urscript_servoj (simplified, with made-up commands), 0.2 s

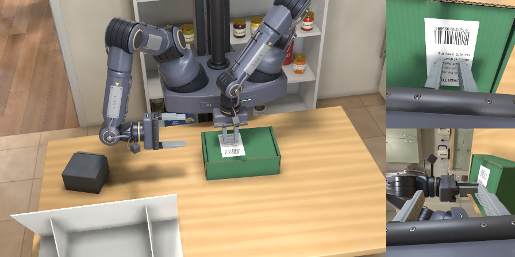R joints 15 49 -31 103 -115 -101 97, 403 -207 197, 11 99 -7, 13 -8 -99, 88. L joints -25 53 15 107 -45 43 69, 363 -41 97, 0 0 -100, -10 -99 0, 24. Torso joints 590. Base. Camera 1670 -325 1218, -78 10 -62, 16 99 -5
right: servoj([0.2661, 0.8603, -0.5402, 1.8021, -2.0136, -1.7579, 1.6912])
right: rq_move(52)
left: servoj([-0.4359, 0.9276, 0.2663, 1.8711, -0.7774, 0.7452, 1.2018])
left: rq_move(199)
set_torso([0.590])
set_base([0.000, 0.000, 0.0000])

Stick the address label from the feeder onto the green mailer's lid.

right: servoj([0.2660, 0.8600, -0.5406, 1.8038, -2.0134, -1.7586, 1.6893])
left: servoj([-0.4163, 0.9386, 0.2712, 1.8187, -0.7664, 0.7736, 1.1564])
set_base([0.000, 0.000, 0.0001])
